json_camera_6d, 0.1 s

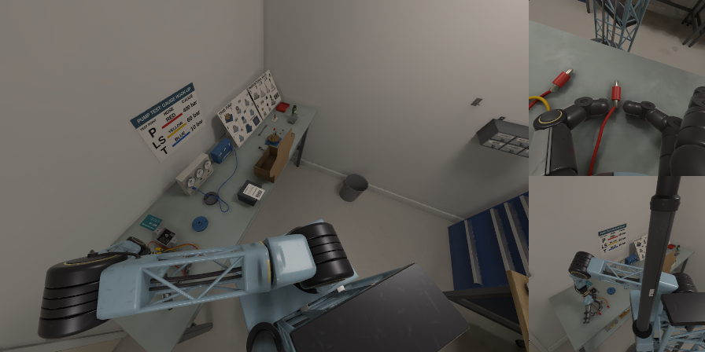R -381 487 854, 65 64 41, -26 70 -67, 21, tips 0 -24 157, 30 124 158, 0 19 159, -30 124 158. Base. Camera 987, 0 -60 -80
{"arm": {"position": [-0.381, 0.487, 0.854], "rotation": [0.712, -0.326, -0.621, -0.262, 0.697, -0.667], "gripper": 0.021, "thumb": [0.000, -0.024, 0.157], "index": [0.030, 0.124, 0.158], "middle": [0.000, 0.019, 0.159], "ring": [-0.030, 0.124, 0.158]}, "base": [0.000, 0.000, 0.000]}

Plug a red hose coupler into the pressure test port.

{"arm": {"position": [-0.382, 0.491, 0.859], "rotation": [0.715, -0.324, -0.619, -0.262, 0.697, -0.668], "gripper": 0.025, "thumb": [0.000, -0.025, 0.158], "index": [0.030, 0.125, 0.157], "middle": [0.000, 0.023, 0.161], "ring": [-0.030, 0.125, 0.157]}, "base": [0.000, 0.000, 0.000]}
